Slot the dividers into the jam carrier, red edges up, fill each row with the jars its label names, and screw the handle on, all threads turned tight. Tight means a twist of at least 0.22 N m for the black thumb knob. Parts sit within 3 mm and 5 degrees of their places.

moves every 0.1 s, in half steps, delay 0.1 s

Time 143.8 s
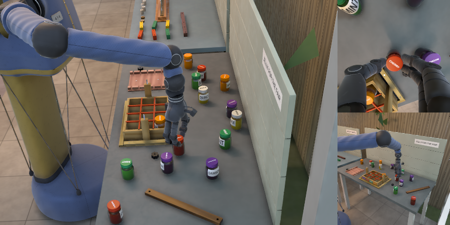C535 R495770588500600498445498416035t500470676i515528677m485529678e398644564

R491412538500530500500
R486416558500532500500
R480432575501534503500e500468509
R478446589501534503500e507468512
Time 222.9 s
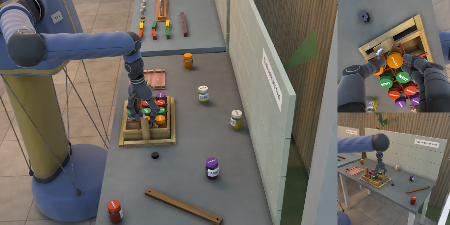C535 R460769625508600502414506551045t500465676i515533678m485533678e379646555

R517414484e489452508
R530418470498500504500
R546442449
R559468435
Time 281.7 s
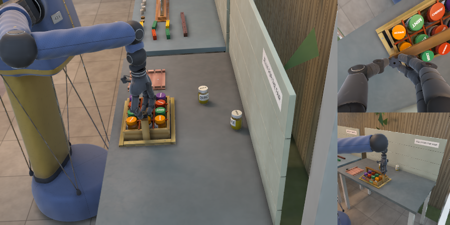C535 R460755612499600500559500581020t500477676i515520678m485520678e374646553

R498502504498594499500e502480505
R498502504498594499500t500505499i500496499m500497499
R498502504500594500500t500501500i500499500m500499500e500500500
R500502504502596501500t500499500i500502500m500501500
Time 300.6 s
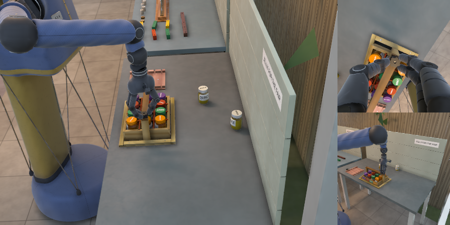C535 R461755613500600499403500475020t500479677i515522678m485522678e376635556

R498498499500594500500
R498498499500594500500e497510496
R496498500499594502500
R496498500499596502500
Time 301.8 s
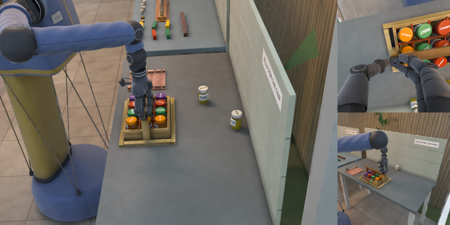C535 R460755612500600499533501594020t500479677i515522678m485522678e374641554

R496498505502596501500
R497498505502596501500
R497500505500594500500t500508497i500493498m500494498e499508497
R497498505500594500500t500503498i500497499m500498499
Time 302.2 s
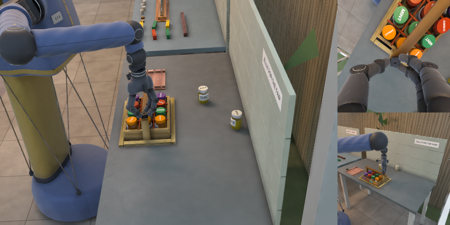C535 R460755612499600500587501548020t500479677i515522678m485522678e374643553

R499498506500594500500t500499500i500501500m500501500
R499498506500594500500t500498500i500502500m500502500e499510497
R499498506500594500500t500497500i500503500m500503500
R500500504500576500500t500496500i500504500m500504500e500504500
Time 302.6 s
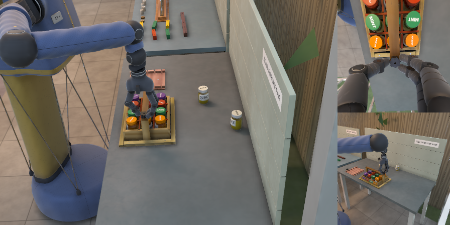C535 R460755613500600500598500479023t500477677i515523678m485523678e374645553

R499500502500540500500t500495500i500503500m500504500
Rm500502500
hold
hold
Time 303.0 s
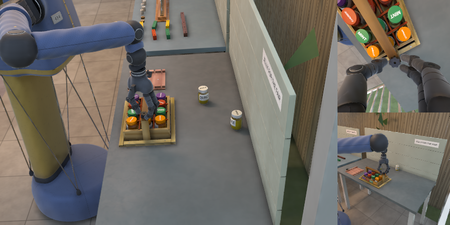C535 R460755613500600500584500446033t500472677i515527678m485527678e374645553

R499500502500482500500
R497500501500444500500
R497498501500416500500e501490503
R497498501500406500500
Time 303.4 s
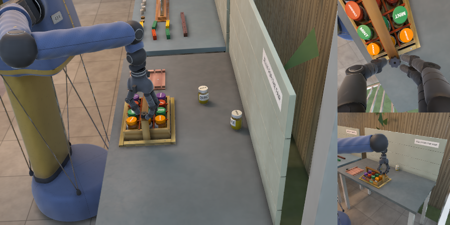C535 R460755613499600500593501464033t500471677i515527678m485527678e374645553

R499498502500404500500
R498500499500406500500e500496500
R500498500498406499500
R500498500498406499500e499488502
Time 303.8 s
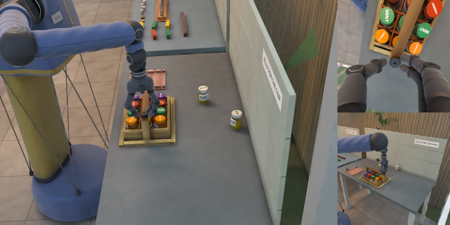C535 R460755612499600500594501534033t500471677i515527678m485527678e374644553

R499498502500406500500
R499498502500406500500e499490502
R502498501500406500500
R502498501500406500500
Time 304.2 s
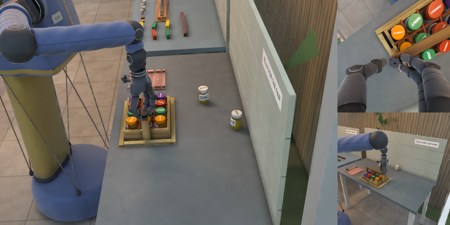C535 R460755612499600500548501587033t500471677i515527678m485527678e374641554

R501500503500406500500e503490504
R500500504500404500500
R500498504500404500500
R501498503500406500500e503488504
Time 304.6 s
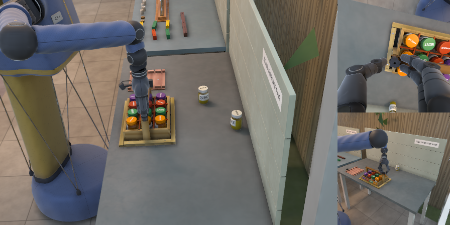C535 R460755612499600500478500598033t500471677i515527678m485527678e375639555

R501498503501406498500
R500498504499406497500
R500500504498406499500e502494501
R500498504500406500500e503488504
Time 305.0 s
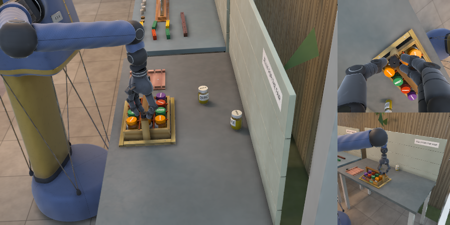C535 R461755612500600499419500559033t500471677i515527678m485527678e375638555

R499498506500406500500
R497500505500406500500e501490503
R498498504500406500500
R498498504500406500500e500486504
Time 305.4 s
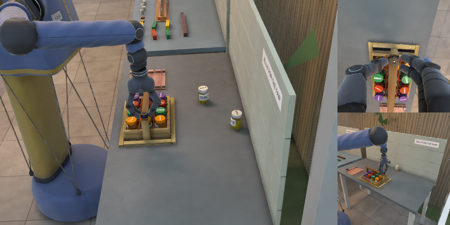C535 R461756613500600500400500491033t500471677i515527678m485527678e376635556

R497500505501406498500
R497498505501406498500
R496498503500406500500t500505500i500495500m500496500e499490502
R496498503500406500500m500495500
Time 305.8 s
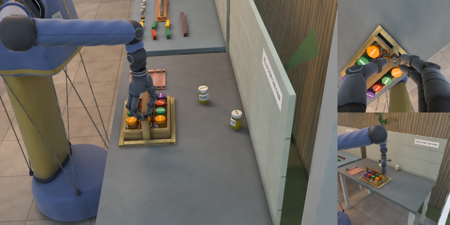C535 R461755613500600500431500428033t500471677i515527678m485527678e376633557

R497498505500408500500t500506500i500495500m500495500e501490503
R496500505500438500500t500506500i500499500m500495500
R498498504500476500500t500505500m500495500
R499498502t500502499i500497499m500499500
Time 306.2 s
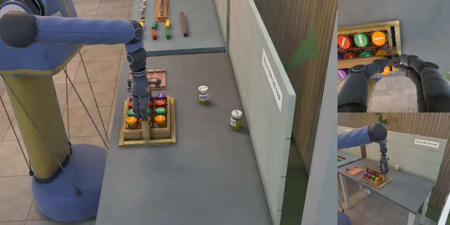C535 R460755613500600500486500401023t500478677i515524679m485522678e376631558

Rt500509496i500490497m500494498
R499500502498502499500t500514494i500486496m500489496
R501498503498532499500t500514494i500487496
R501498503500570500500t500514495e499506497
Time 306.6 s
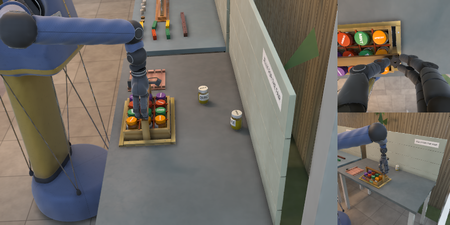C535 R460756613500600500488500401020t500479676i515523678m485521678e376631558

R501498503500590500500t500515494i500487496m500489496
R502498501500594500500t500517493i500485495m500488496
R502498501500596500500t500520492i500483494m500486495e497510496
R502498501500596500500
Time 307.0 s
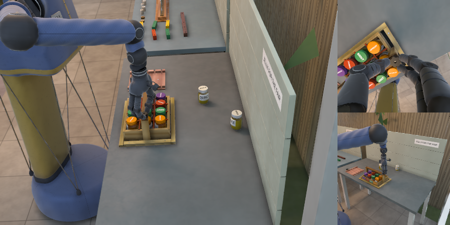C535 R461756613500600500433500426019t500480676i515523678m485520678e376633557

R502496501498594499500
R501496498498594499500e497508496
R501498498500594500500
R499498497500594500500
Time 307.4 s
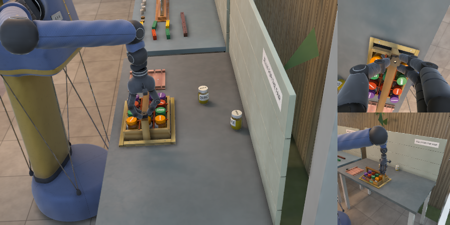C535 R461756613500600499401500489019t500480676i515522678m485520678e376635556

R499496497500594500500e497508496
R496496498500596500500
R496498498500596500500
R496496498500594500500e496506498
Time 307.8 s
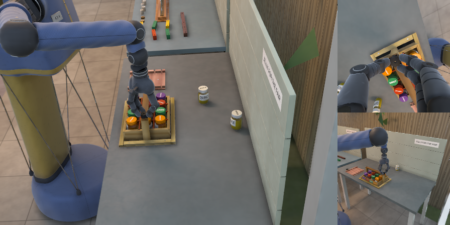C535 R461756612500600500418500558019t500480676i515522678m485520678e376637555

R496496500499594502500
R496496500499594502500
R494496499500594500500e493508497
R493496501500594500500
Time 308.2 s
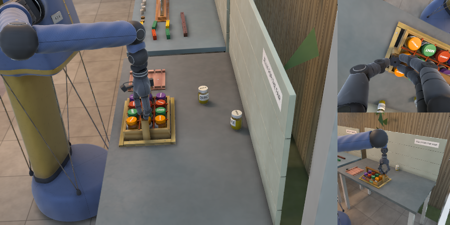C535 R461756612499600500477500597018t500480676i515523678m485520678e375640555

R495496502500594500500
R494496504500594500500e495510496
R494496504499594502500
R496496505499596502500e499506497
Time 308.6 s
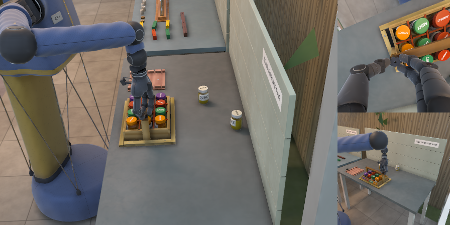C535 R460756611500600500547500588018t500480676i515523678m485520678e374642554

R496496505500596500500
R496496505500594500500e495508497
R497496505500594500500
R497496505500594500500e498506499
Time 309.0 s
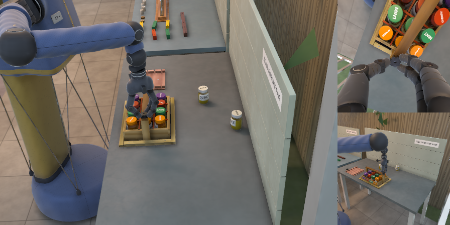C535 R460756612499600500594501535018t500480676i515523678m485520678e374644553

R497496505500594500500t500511496i500490497m500492497
R499496506500594500500t500501500i500499500m500499500
R499496506500584500500t500499500i500501500m500501500e499508497
R500496504500548500500t500498500i500503500m500503500
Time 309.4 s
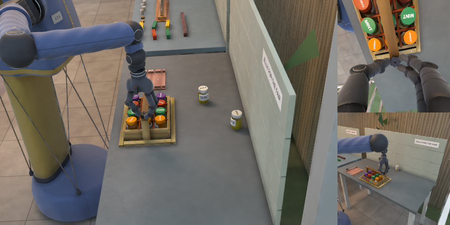C535 R459756612500600500594501465020t500479677i515523679m485520678e373646553

Rt500497499i500504499m500503499
Rt500494499i500505499m500505499
Ri500502500m500504500
hold
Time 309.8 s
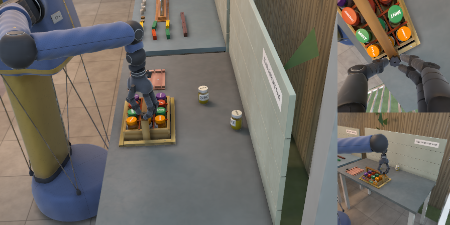C535 R460755613500600500584501446028t500475676i515527678m485524677e373646553

R496500503500488500500
R497500501500452500500
R497498501498420499500e499492502
R497498501498408499500
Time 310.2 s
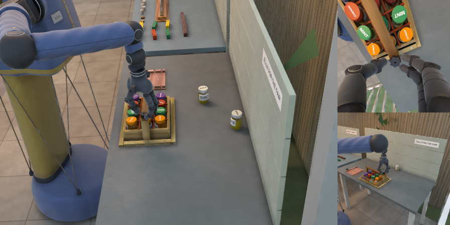C535 R459755612499600501592501461033t500471676i515528678m485527678e373646553

R499498502500406500500e501490503
R500500500500406500500
R500498500500406500500e503488504
R500498500500406500500
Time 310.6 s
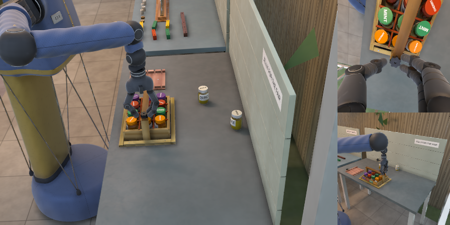C535 R459755612499600500595501530033t500471676i515527678m485527678e373644553

R502498501500406500500
R499500502500406500500e503492504
R499500502500406500500
R499498502498406499500
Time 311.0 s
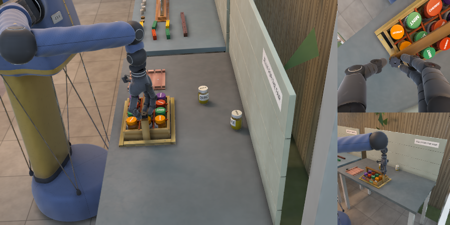C535 R460755612499600500552500585033t500471676i515527678m485527678e374642554

R501498503498406499500e502492501
R501498503500406500500
R503498504500406500500e503488504
R501500503500406500500
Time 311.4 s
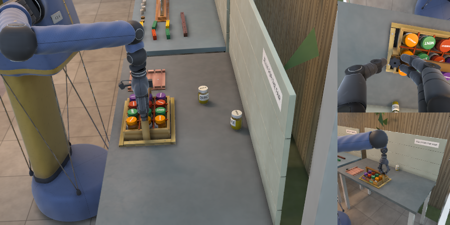C535 R460755612499600499483501599033t500471676i515527678m485527678e375640554

R500498504500406500500e501490503
R500498504500408500500
R502498505501406498500e501490503
R500498504501406498500
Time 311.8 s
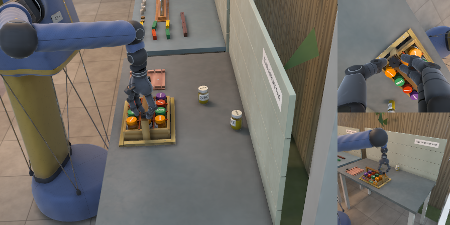C535 R461755612499600499423500563033t500471676i515527678m485527678e375638555

R498498504498406499500
R498500504498406499500e501492503
R499500506500406500500
R499498506500406500500e501490503
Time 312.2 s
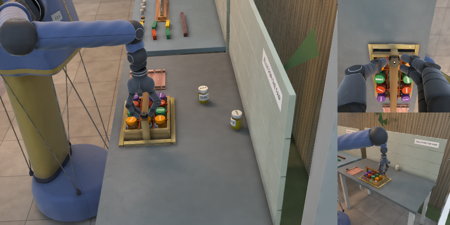C535 R461756612500600499400500496033t500471676i515527678m485527678e376636556

R497498505500406500500
R497498505500406500500e499490502
R498498504500406500500
R496498503500406500500e498486504
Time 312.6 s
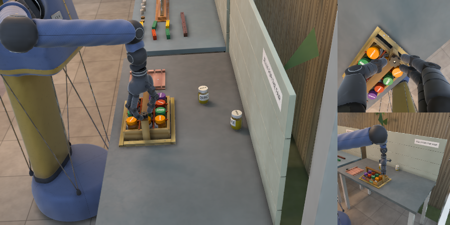C535 R461755613500600499427499431033t500471676i515527678m485527678e376633557

R496498503500406500500
R496498503501408498500e496488503
R496500503500408500500t500504500i500494499m500496500
R496498503500406500500
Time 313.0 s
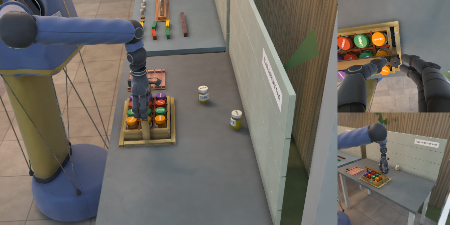C535 R460755613500600500490500401033t500471676i515527678m485527678e376630558

R496498503500412500500t500504500i500495500m500495500e497494501
R496498503500446500500t500504500i500501500m500495500
R498498504500482500500t500504500i500501500m500501500
Rt500504501
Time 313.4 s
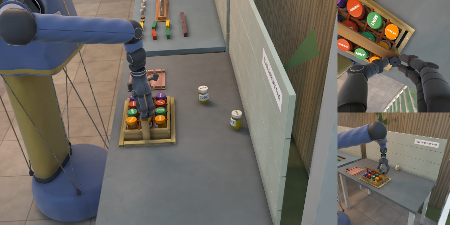C535 R460755613500600500547500412024t500476676i515524678m485522678e376629558

Rt500501501
Rt500505498i500494498m500493498
Rt500512494i500488496m500486496
Rt500518491i500484494m500482494
Ri500485495
Rt500518493
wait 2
R501498503500520500500
